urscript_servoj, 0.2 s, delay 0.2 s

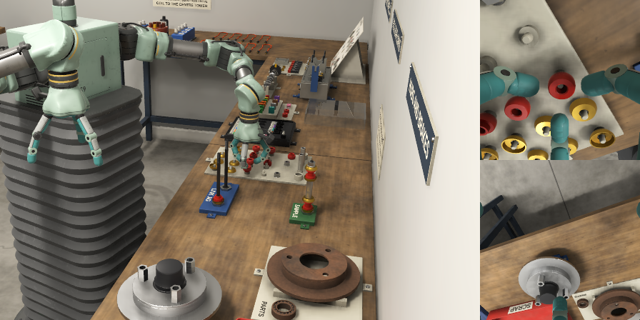R joints 108 70 -83 117 -126 137 121, 383 -369 284, 1 0 -100, 55 84 0, 142, tips 0 -82 147, 71 41 147, -71 41 147. L joints 77 49 -91 102 -130 97 -51, 486 273 32, 0 0 -100, 27 -96 0, 41, tips 0 29 132, 24 -14 132, -24 -14 132. Torso joints 412. Base. Camera 1246 -1190 776, -43 81 -40, 87 49 3
servoj([1.8777, 1.2203, -1.4513, 2.0382, -2.2010, 2.3984, 2.1064]) # right
rq_move(0) # right
set_thumb([0.000, -0.082, 0.147]) # right
set_index([0.071, 0.041, 0.147]) # right
set_middle([-0.071, 0.041, 0.147]) # right
servoj([1.3424, 0.8635, -1.5907, 1.7740, -2.2751, 1.6901, -0.8882]) # left
rq_move(181) # left
set_thumb([0.000, 0.029, 0.132]) # left
set_index([0.024, -0.014, 0.132]) # left
set_middle([-0.024, -0.014, 0.132]) # left
set_torso([0.412])
set_base([0.000, 0.000, 0.0000])

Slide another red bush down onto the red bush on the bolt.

servoj([1.3230, 0.8566, -1.5920, 1.7620, -2.2820, 1.6716, -0.8828]) # left
rq_move(195) # left
set_thumb([0.000, 0.024, 0.131]) # left
set_index([0.020, -0.011, 0.130]) # left
set_middle([-0.019, -0.011, 0.130]) # left
set_base([0.000, 0.000, -0.0004])
